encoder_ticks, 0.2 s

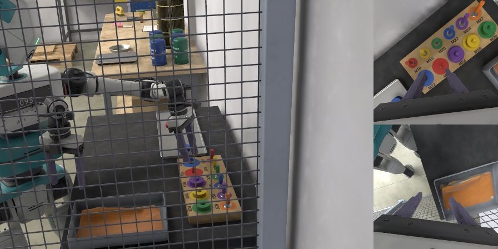R joints 100 18 -88 97 100 -93 -39, 420 -25 988, 0 0 -100, 88 47 0, 90. L joints 55 63 -40 97 67 -101 46, 501 430 942, 19 9 -98, 40 -92 0, 64. Torso joints 351. Base. Camera 1691 -635 1756, -69 61 -40, 68 73 -5
3182,2251,1041,3152,3185,989,1609,90,2671,2760,1598,3152,2806,896,2572,64,351,0,0,2048

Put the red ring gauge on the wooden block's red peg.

3183,2251,1041,3153,3185,989,1610,90,2605,2855,1635,3219,2857,918,2625,64,351,0,0,2048
